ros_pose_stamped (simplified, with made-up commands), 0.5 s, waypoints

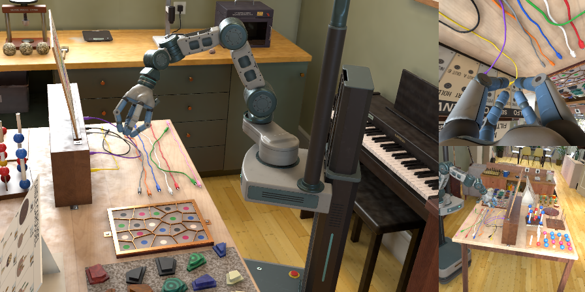R 569 144 149, 22 55 -81, -45 79 42, 22, tips 0 -21 157, 21 0 158, 0 21 158, -21 0 157. Base. Camera 37 1670 925, 12 -88 -45, -98 -17 7
pose: {position: {x: 0.5693, y: 0.1437, z: 0.1490}, orientation: {x: -0.196, y: 0.930, z: 0.260, w: 0.172}}
gripper: {position: 0.0224}
thumb: {thumb_x: 0.0000, thumb_y: -0.0208, thumb_z: 0.1573}
index: {index_x: 0.0207, index_y: 0.0000, index_z: 0.1575}
middle: {middle_x: 0.0000, middle_y: 0.0206, middle_z: 0.1575}
ring: {ring_x: -0.0206, ring_y: 0.0000, ring_z: 0.1574}
base: {forward: 0.0000, left: 0.0000, turn_left: 0.000}

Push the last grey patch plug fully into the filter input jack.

pose: {position: {x: 0.4986, y: 0.2474, z: 0.0956}, orientation: {x: -0.464, y: 0.845, z: 0.254, w: 0.076}}
gripper: {position: 0.0225}
thumb: {thumb_x: 0.0000, thumb_y: -0.0213, thumb_z: 0.1573}
index: {index_x: 0.0211, index_y: 0.0000, index_z: 0.1577}
middle: {middle_x: 0.0000, middle_y: 0.0212, middle_z: 0.1579}
ring: {ring_x: -0.0207, ring_y: 0.0000, ring_z: 0.1573}
base: {forward: 0.0001, left: 0.0000, turn_left: 0.001}
